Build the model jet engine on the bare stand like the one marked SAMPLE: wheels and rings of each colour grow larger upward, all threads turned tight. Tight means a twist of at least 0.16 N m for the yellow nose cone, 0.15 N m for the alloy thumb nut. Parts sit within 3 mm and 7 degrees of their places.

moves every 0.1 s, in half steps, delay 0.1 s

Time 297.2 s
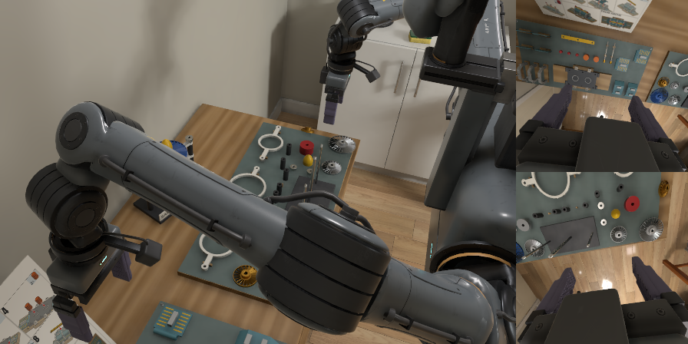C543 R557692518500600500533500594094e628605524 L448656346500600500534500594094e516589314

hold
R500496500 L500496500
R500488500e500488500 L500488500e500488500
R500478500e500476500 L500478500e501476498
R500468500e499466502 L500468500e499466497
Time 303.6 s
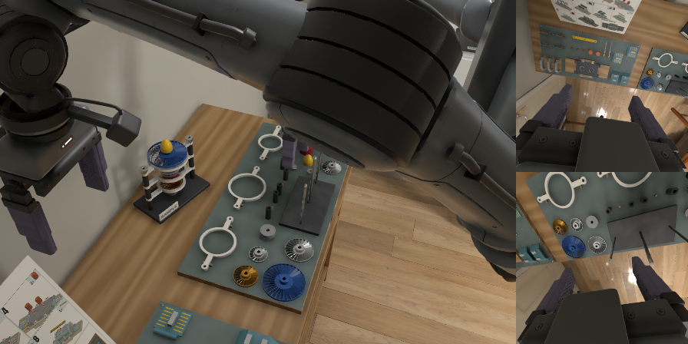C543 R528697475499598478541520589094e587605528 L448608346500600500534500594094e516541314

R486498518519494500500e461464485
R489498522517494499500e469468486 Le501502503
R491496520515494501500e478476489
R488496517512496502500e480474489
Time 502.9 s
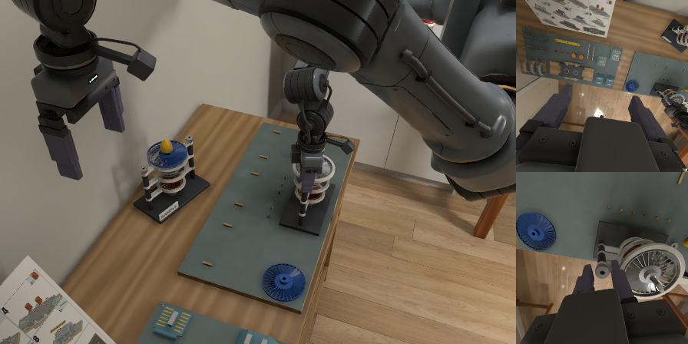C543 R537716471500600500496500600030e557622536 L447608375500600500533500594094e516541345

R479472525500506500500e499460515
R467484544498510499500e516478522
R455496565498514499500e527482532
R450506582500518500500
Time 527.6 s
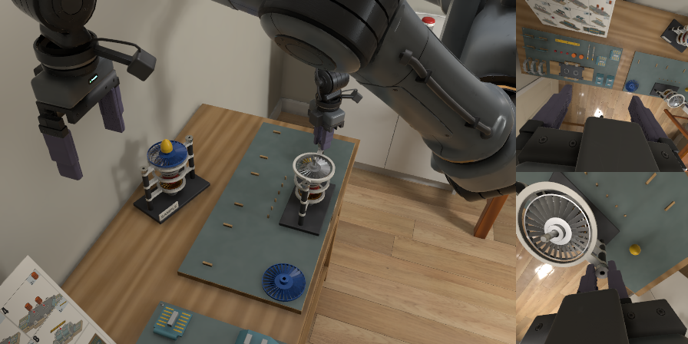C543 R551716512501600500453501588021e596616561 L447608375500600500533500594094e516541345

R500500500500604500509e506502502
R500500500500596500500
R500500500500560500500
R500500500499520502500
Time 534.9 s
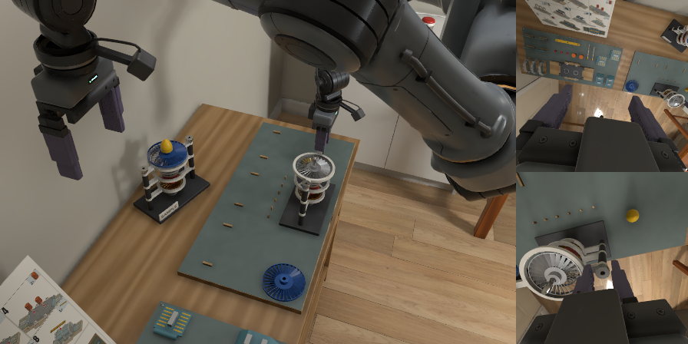C543 R551717512500600499537500593031e597618561 L447608375500600500533500594094e515541344

R500500500500396500500
R500498500500396500500
R501500498500396500500
R500500500500396500500e490490499
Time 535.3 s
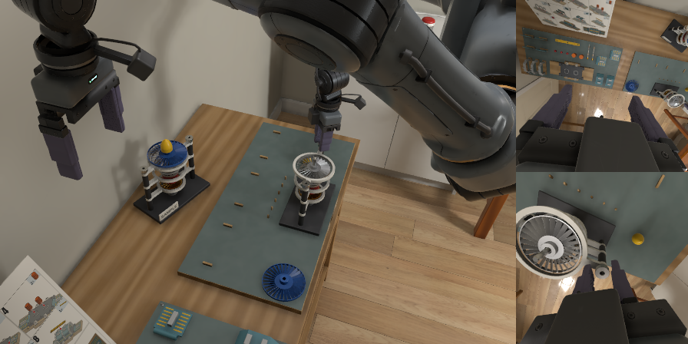C543 R551717512500600500465501594031e596617561 L447608375500600500533500594094e515541344

R500500500500396500500
R499500502500396500500
R502500501500396500500
R500500500500396500500e492490499
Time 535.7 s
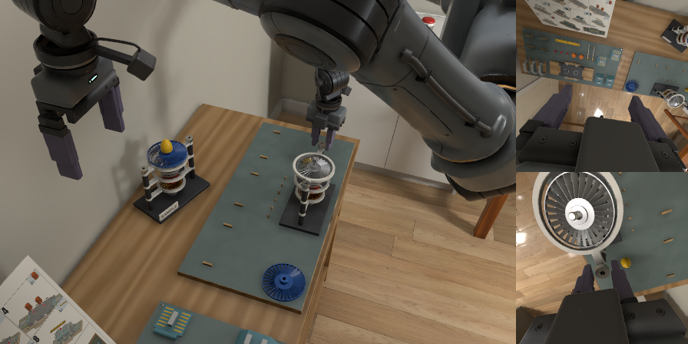C543 R551717512501600500408501539031e595615561 L447608375500600500533500594094e515541344

R500500500500396500500
R498500499500394500500
R500500500500396500500
R500500500500396500500e492490499
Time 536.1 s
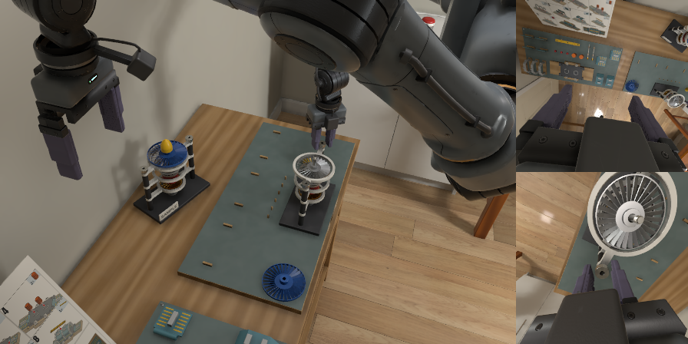C543 R551717512501600500408501460031e593613561 L447608375500600500533500594094e515541344

R502500501500396500500
R500500500500396500500
R500500500500396500500e497488503
R498500499499396502500
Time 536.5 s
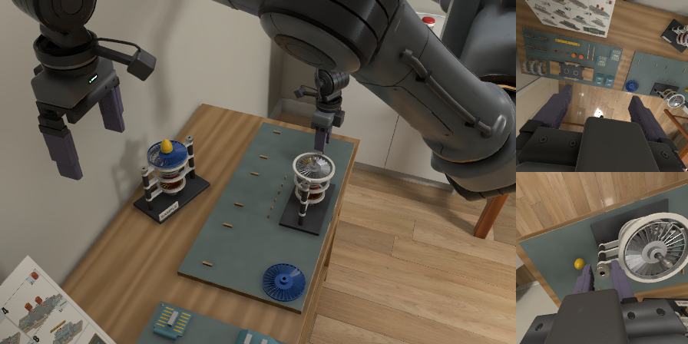C543 R551717512501600501465501406031e592612561 L447608375500600500533500594094e515541344

R500500500500396500500
R500500500500396500500
R500498500500396500500e494486500
R502500501500396500500
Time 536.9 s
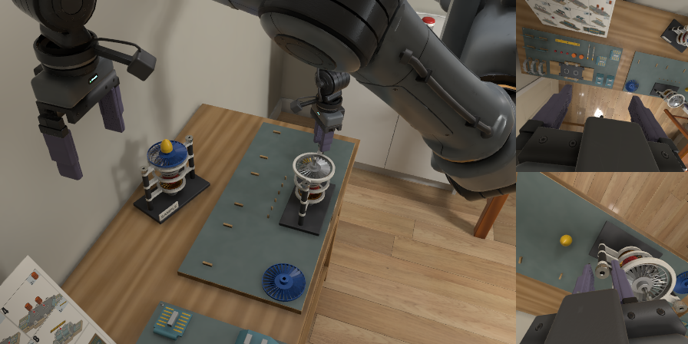C543 R551717512500600501544501410031e591610561 L447608375500600500533500594094e515541344

R498500499500396500500
R500500500500396500500
R500500500500394500500e494486500
R500500500500394500469
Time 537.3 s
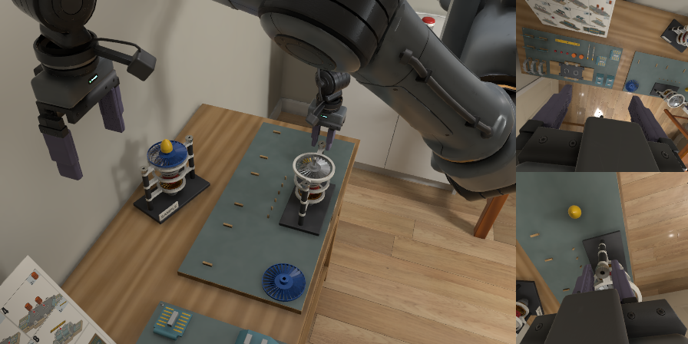C543 R551717512499600500595501469031e590608561 L447608375500600500533500594094e515541344

R498500499500396500500
R502500501500412500500
R500500500500486500500
R500500500500564500500e500502500
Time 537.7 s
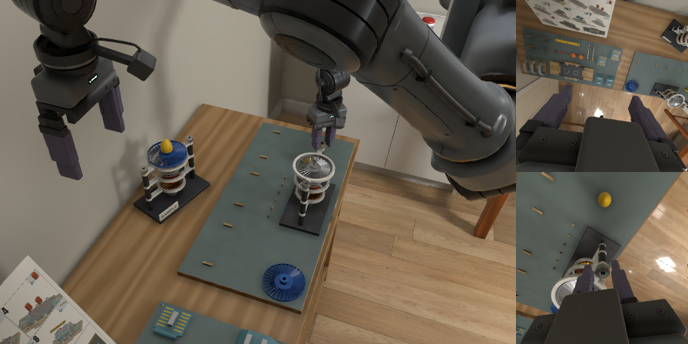C543 R551717512499600500590501544031e589605561 L447608375500600500533500594094e515541344

R500500500500598500500
R500500500500604500500
R500500500500604500500
R500500500500604500500
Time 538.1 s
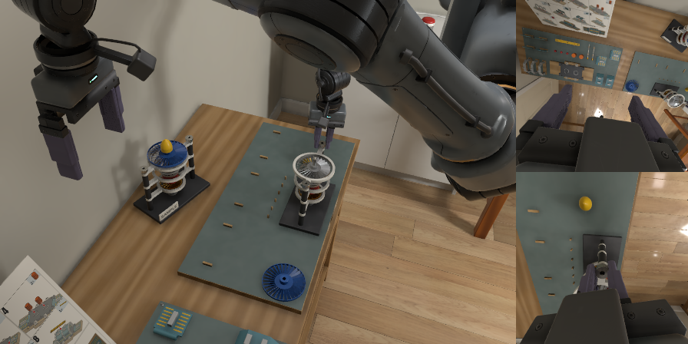C543 R551717512499600500598501482020e590607561 L447608375500600500533500594094e515541344

R500500500500604500500e502506501
R500500500500604500500
R500500500500606500500
R500500500500606500500
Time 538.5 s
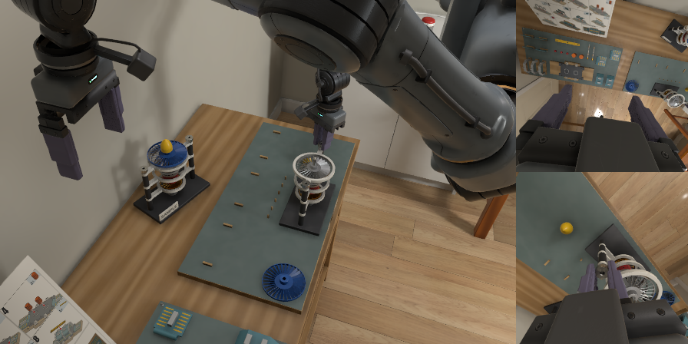C543 R551717512500600501555501417020e591609561 L447608375500600500533500594094e516541344

R500500500500604500500e504506501
R500500500500604500500
R500500500500604500500
R500500500499604502500
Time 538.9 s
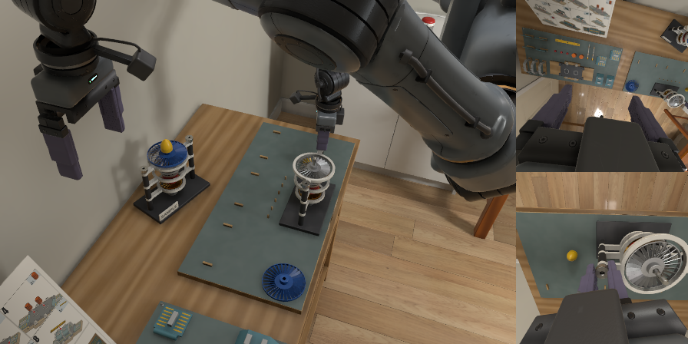C543 R551717512500600501478501403020e592611561 L447608375500600500533500594094e516541345

R500500500499604502500e508502503
R500500500500604500500
R500500500500604500500
R500500500500604500500
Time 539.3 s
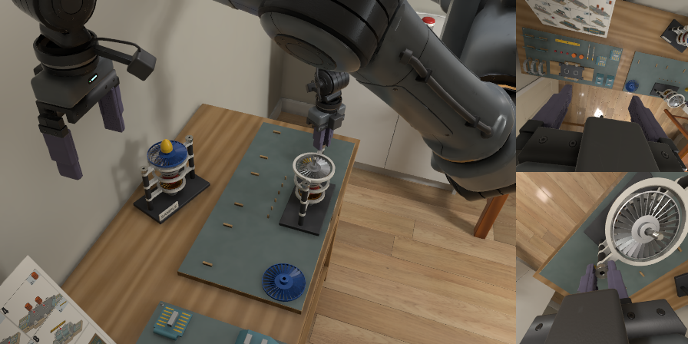C543 R551717512501600501414501449020e593613561 L447608375500600500533500594094e515541344

R500500500500604500500
R500500500500606500500e506504502
R500500500498606499500
R500500500500604500500
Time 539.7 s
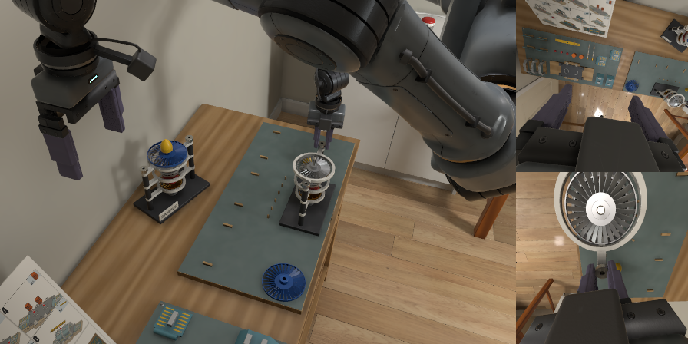C543 R551717512501600500404501527020e594615561 L447608375500600500533500594094e515541344

R500500500500604500500
R500500500500604500500e506502502
R500500500500606500500
R500500500500606500500
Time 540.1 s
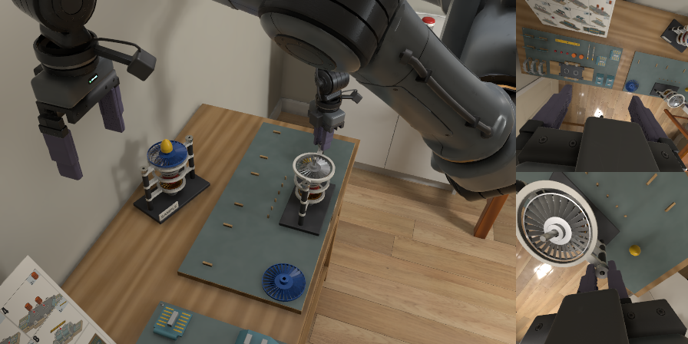C543 R551717512500600500452501588021e596616561 L447608375500600500533500594094e515541344

R500500500500606500500
R500500500500600500500e506504502
R500500500500564500500
hold
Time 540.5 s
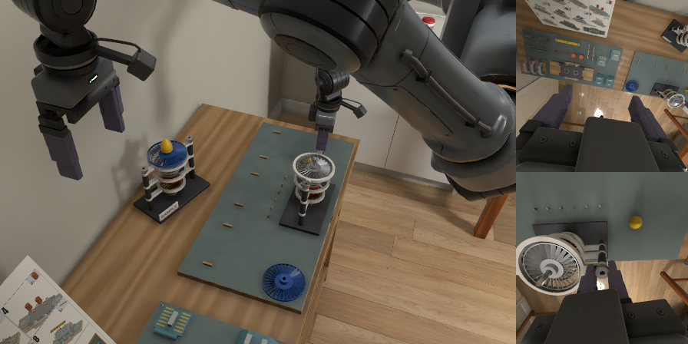C543 R551717512500600500528500596021e597618561 L447608375500600500533500594094e515541344

hold
hold
R500500500499502502510
hold
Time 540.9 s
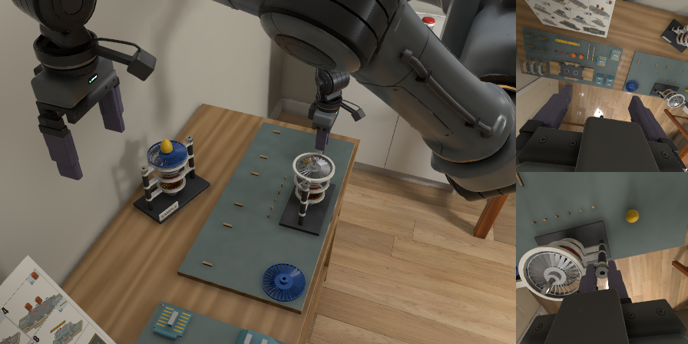C543 R551717512500600500537500593021e597618561 L447608375500600500533500594094e515541344

R500500500498500499500
hold
R500500500500500500500
hold
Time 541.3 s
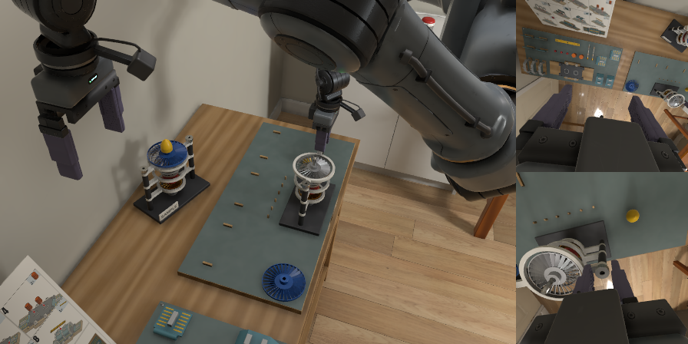C543 R551717512500600499537501593031e598618561 L447608375500600500533500594094e515541344

hold
hold
R500500500500464500500
R500500500500426500500
R500500500500414500500e492492499
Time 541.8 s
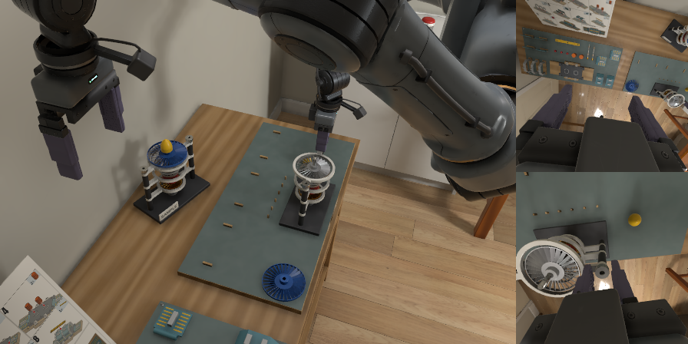C543 R551717512500600499518501598031e598618561 L447608375500600500533500594094e515541344

R500500500500414500500
R498498499500414500500
R500500500500414500500
R500500500500414500500
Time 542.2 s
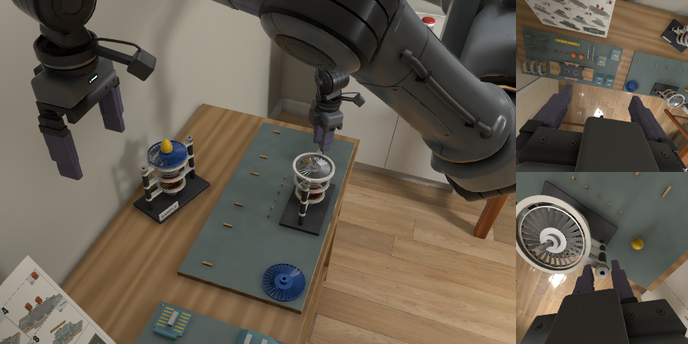C543 R551717512500600499453501588031e596616561 L447608375500600500533500594094e516541345

R500500500500414500500e490490499
R500500500500414500500
R500500500502420501500
R500500500500452500500
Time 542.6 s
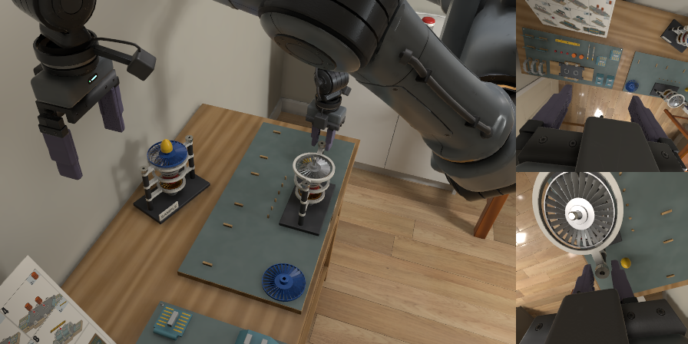C543 R551717512501600500409501541031e595615561 L447608375500600500533500594094e515541344

R500500500500484500500
hold
R501500498500500500469
hold
hold
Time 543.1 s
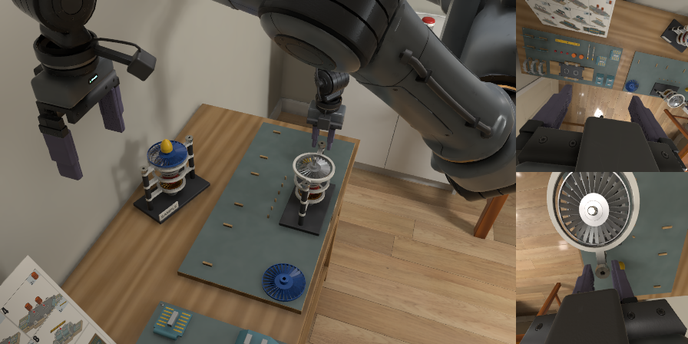C543 R551717512501600500404501527031e595615561 L447608375500600500533500594094e515541344

hold
hold
hold
R500500500500506500500
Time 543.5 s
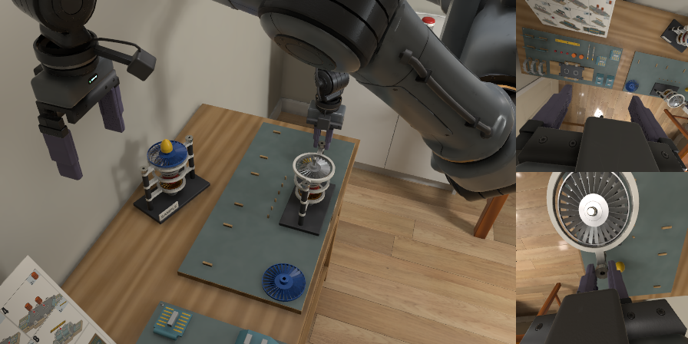C543 R551717512501600500404501528021e594615561 L447608375500600500533500594094e515541344

R500500500500538500500
R500500500500572500500
R500500500500586500500e504502501
R502500501500588500500
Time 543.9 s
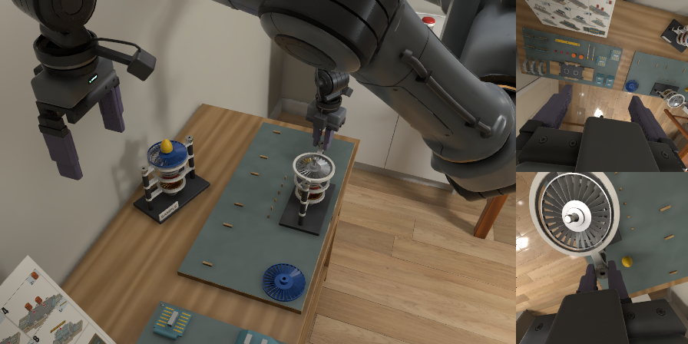C543 R551717512500600500420500560021e595616561 L447608375500600500533500594094e515541344

R502500501498588499500
R500500500498588499500
R500500500500588500500
R500500500500586500500e499502497
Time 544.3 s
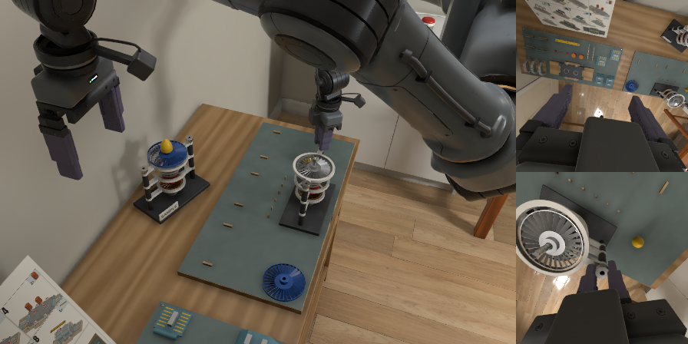C543 R551717512500600499474501597021e597617561 L447608375500600500533500594094e515541344

R500500500500588500500
R500500500500582500500
R500500500498552499500
hold
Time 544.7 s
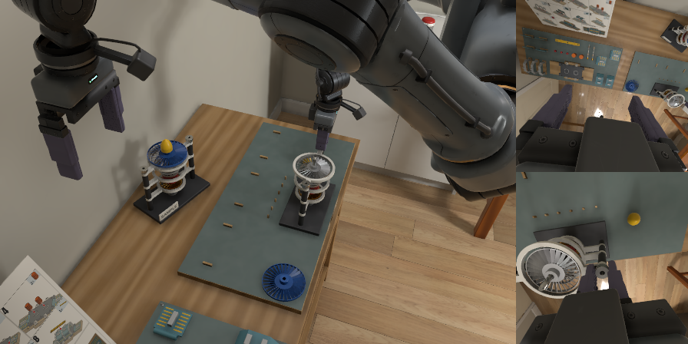C543 R551717512500600500533500594021e597618561 L447608375500600500533500594094e515541344

R500500500500504500500
hold
hold
R500500500500500500510
R500500500500500500509
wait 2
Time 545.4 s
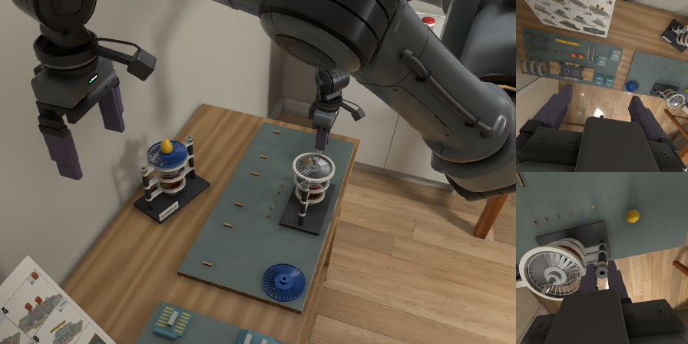C543 R551717512500600499537501593021e598618561 L447608375500600500533500594094e516541344

hold
hold
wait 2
R500478500
R501456498500500500508
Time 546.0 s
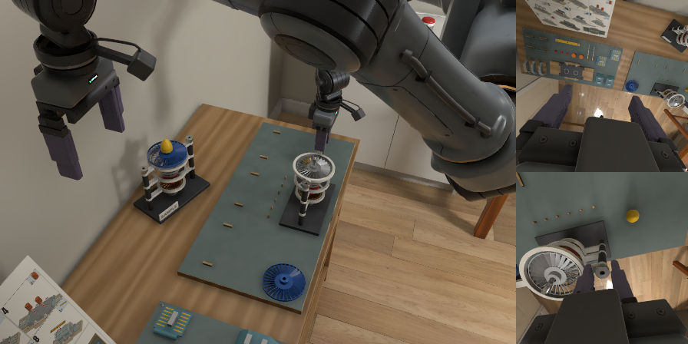C543 R551716512500600499537501593030e598618561 L447608375500600500533500594094e516541344

R501448484500494500500
R501452465500484500500e472484495
R497462432500474500500e435476487
R495474406500468500500e398472471
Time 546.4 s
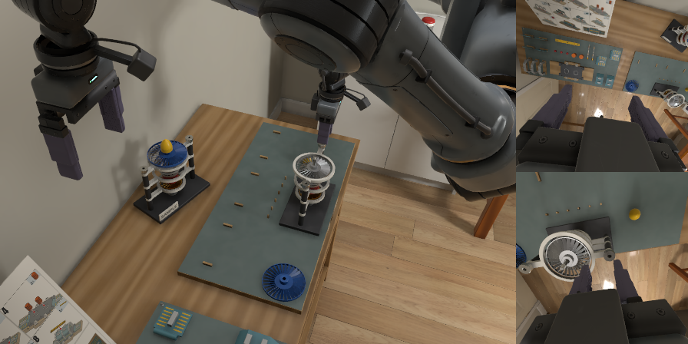C543 R551705506500600499529501596038e596614562 L447608375500600500533500594094e516541344

R491488394500466500500e375470450
R486500394501464498500e368470433
R481512397501464498500e379490420
R479520396500464500500e399514416
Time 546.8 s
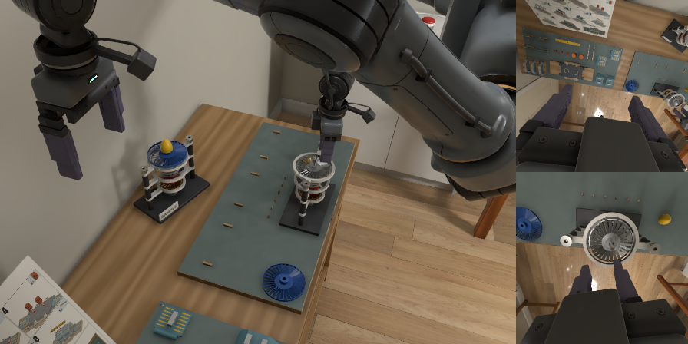C543 R549703483500600500502500600038e570608551 L447608375500600500533500594094e515541345

R477528398500464500500e414526410
R472532400500464500500
R469540403498466499500
R467546409498466499500
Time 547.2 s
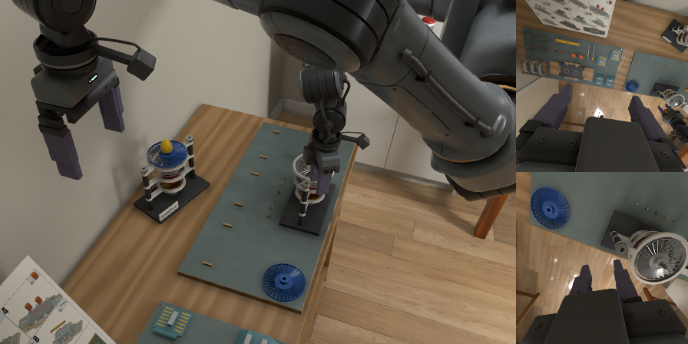C543 R543710460500600500474500597038e549613530 L447608375500600500533500594094e515541345

R463550414499464502500
R462556416499464502500e467530407
R461560420500466500500e474528407
R457562427500466500500e488540414
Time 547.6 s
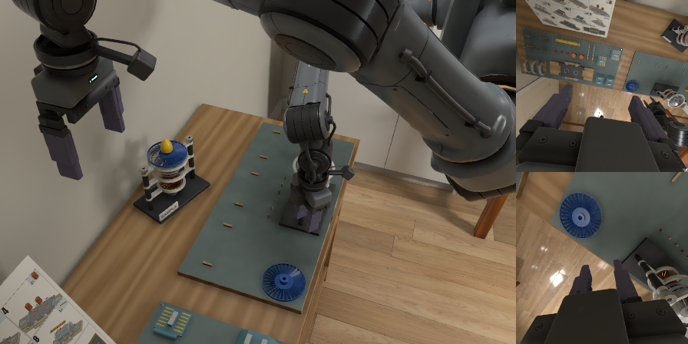C543 R534722441500600500449500586038e540621510 L447608375500600500533500594094e515541345

R459566434499466502500
R463566441499468502500
R473554460499474502500
R482538477499484502500
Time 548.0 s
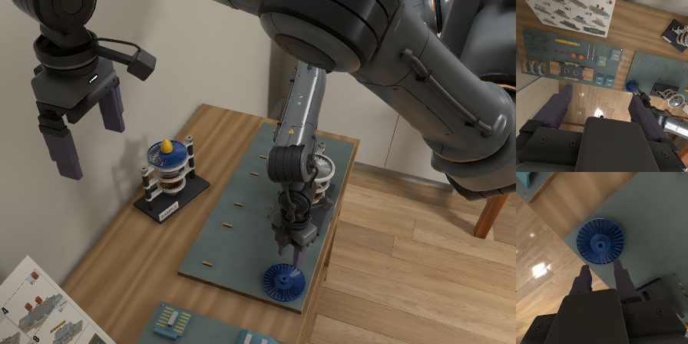C543 R525737427500600500429500571038e538629491 L447608375500600500533500594094e515541344

R492520493500492500500
hold
hold
hold
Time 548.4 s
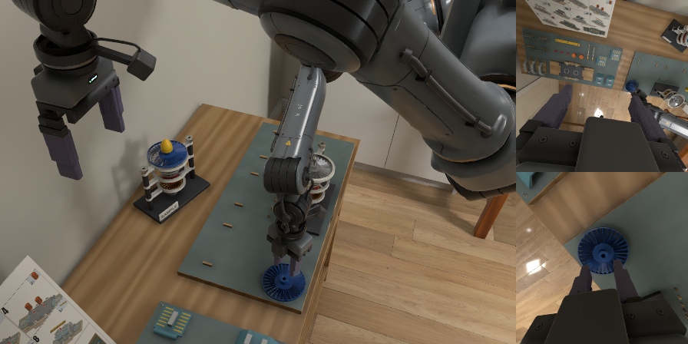C543 R524741425500600500425500566038e539631485 L447608375500600500533500594094e515541344

hold
R497524501
R497546501
R498552499
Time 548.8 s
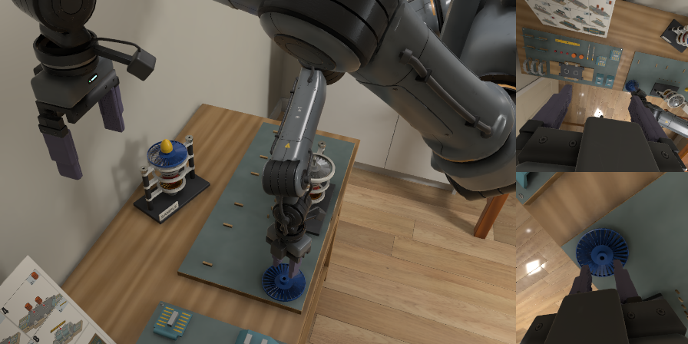C543 R524744425500600500425500567038e539633485 L447608375500600500533500594094e515541344

R498548499e520540490
R500538500
R502528501
R498514499
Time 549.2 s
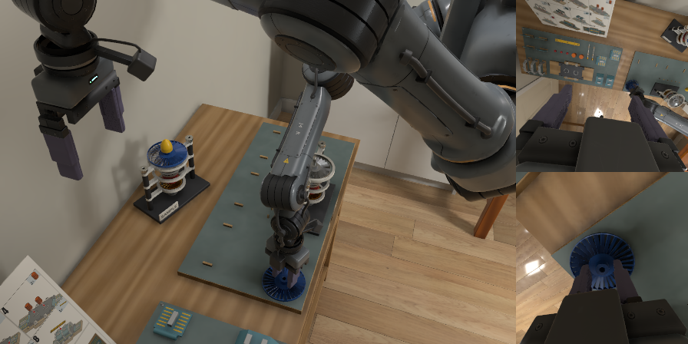C543 R523754425500600500425500567038e543640482 L447608375500600500533500594094e515541344

hold
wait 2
R500500500500500500462
hold
hold
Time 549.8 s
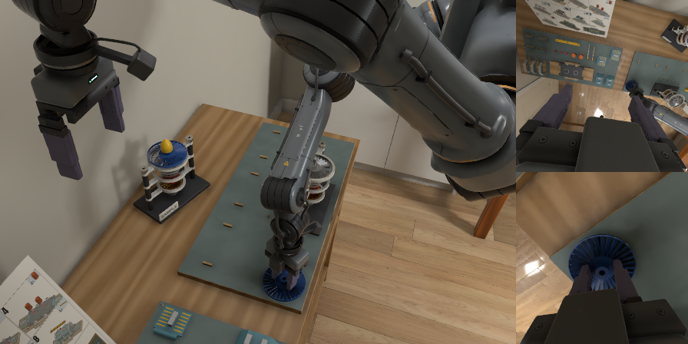C543 R523755425500600500425500567038e543641481 L447608375500600500533500594094e515541344

hold
hold
hold
R500496500
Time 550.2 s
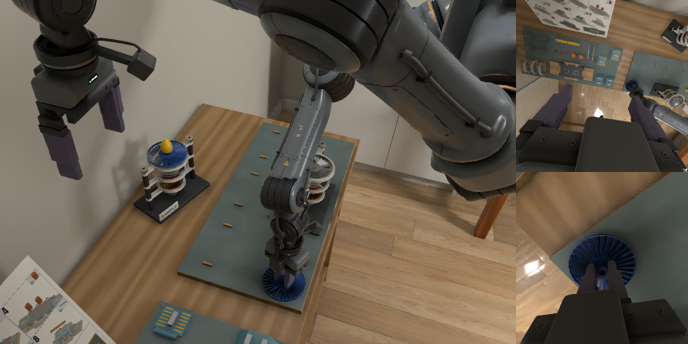C543 R523755425500600500425500567020e543641481 L447608375500600500533500594094e515541344

R500480500
R505462504
R522444511
R542430520
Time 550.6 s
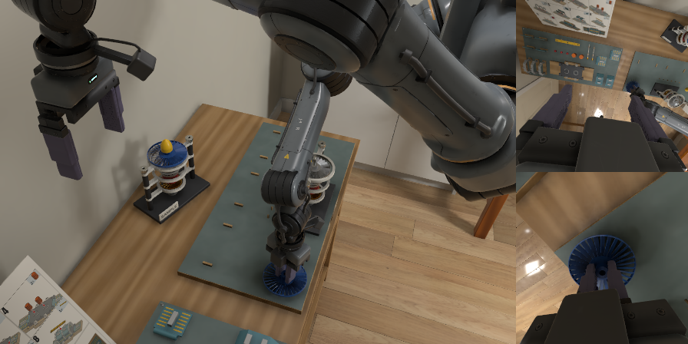C543 R524749426500600500425500567020e542639484 L447608375500600500533500594094e515541344

R553424530500502500500e489464564
R556424540e491460565
R556424548
R554424554
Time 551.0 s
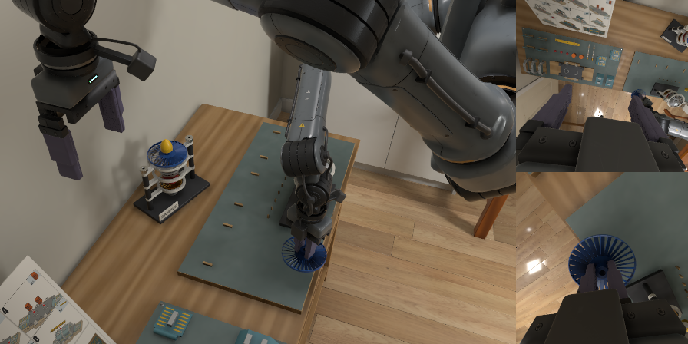C543 R536732433499600499426500567020e540632498 L447608375500600500533500594094e516541344

R550428559e503454566
R546432566e500432559
R540436576e509432568
R532440582501502498500e524442580
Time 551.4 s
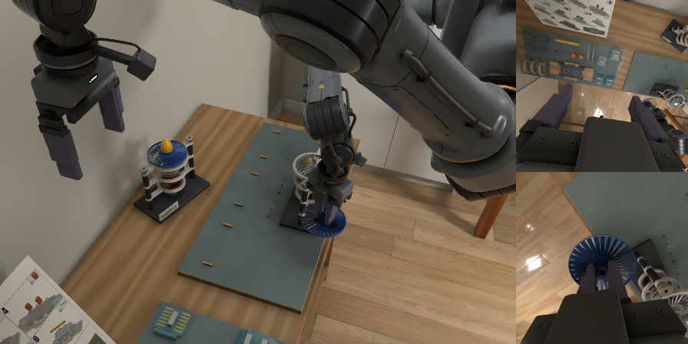C543 R547716447499600500426500567020e541620512 L447608375500600500533500594094e516541344

R523448590e538446588
R511456594
R501466599
R488478601
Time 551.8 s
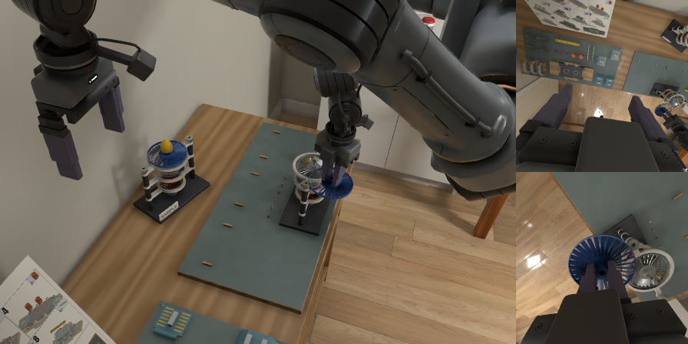C543 R551704467500600500427500568020e549608532 L447608375500600500533500594094e515541344

R476492599
R470502591
R474510567
R481516540
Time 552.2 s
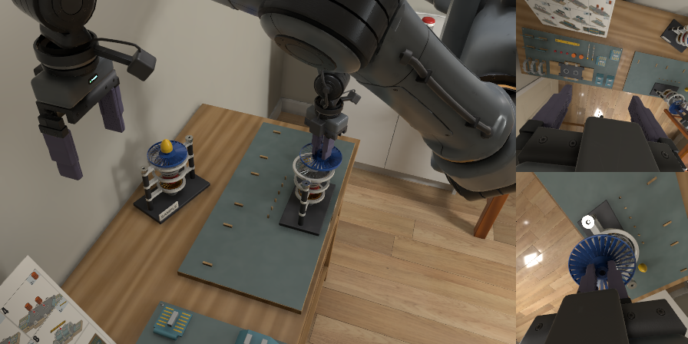C543 R546703488500600500427501568020e567602550 L447608375500600500533500594094e515541344

R490512518
hold
hold
hold
hold
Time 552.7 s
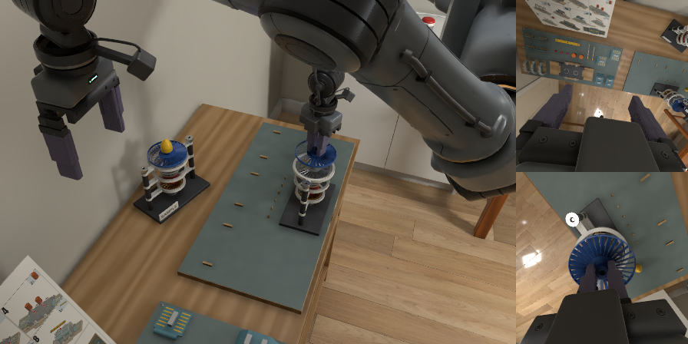C543 R544705492500600500427500568020e570603552 L447608375500600500533500594094e515541344

hold
R498504499
R499508497
R501510498500502500500
R500510500
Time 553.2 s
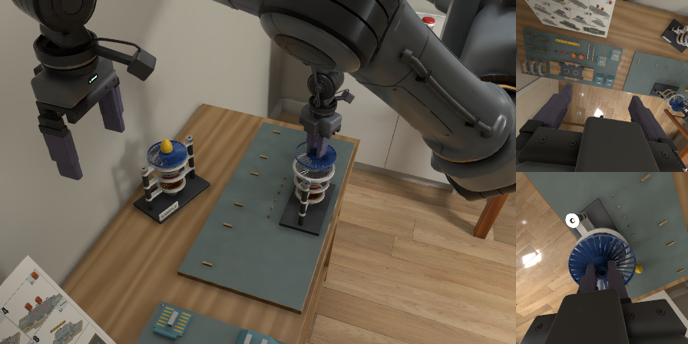C543 R544706491500600500427500568020e570603552 L447608375500600500533500594094e515541344

R499510502
R500510500
hold
R500502500
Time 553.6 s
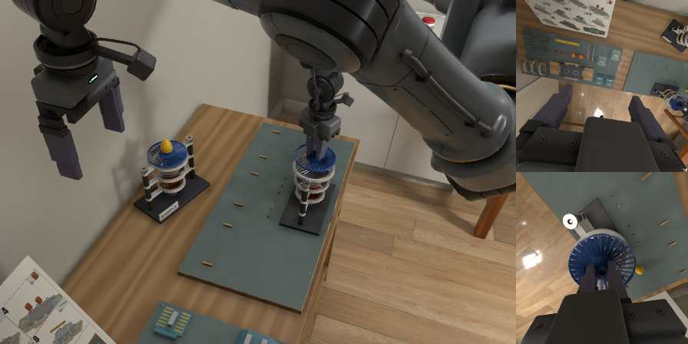C543 R544708491500600500427500569020e570605551 L447608375500600500533500594094e515541344

hold
hold
R500512500
R500526500
R500526500
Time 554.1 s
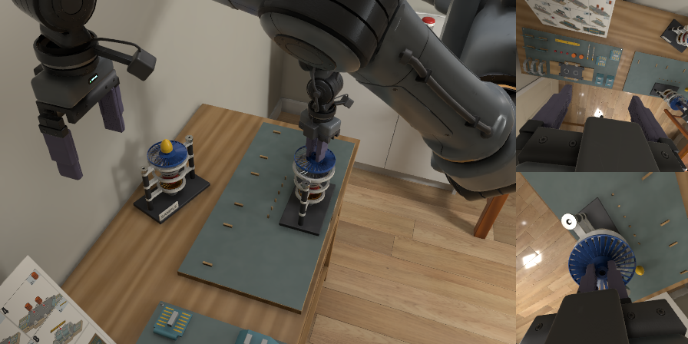C543 R544710491500600500427501569020e569606551 L447608375500600500533500594094e515541344

R500518500500502500512
R500510500
hold
hold
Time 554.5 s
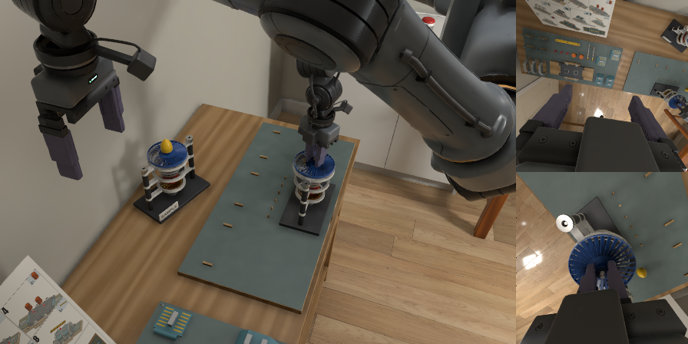C543 R544714491501600500428501569026e569609551 L447608375500600500533500594094e515541344

hold
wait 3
R500478500
R496458505500504500508
R485456527500512500500
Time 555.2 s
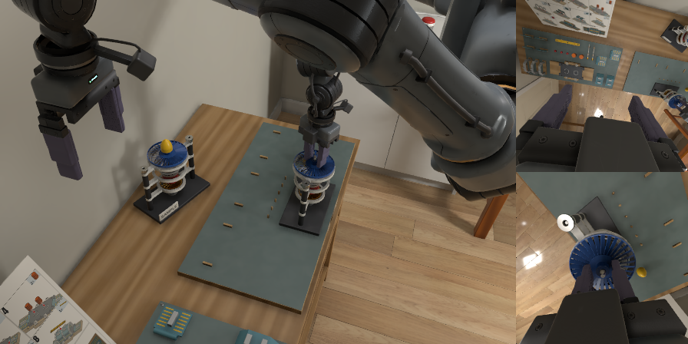C543 R544712491501600500428501569032e569608551 L447608375500600500533500594094e515541344

R475468551500518500500
R469492574500522500500
R473518588500524500500
R483536591500526500500
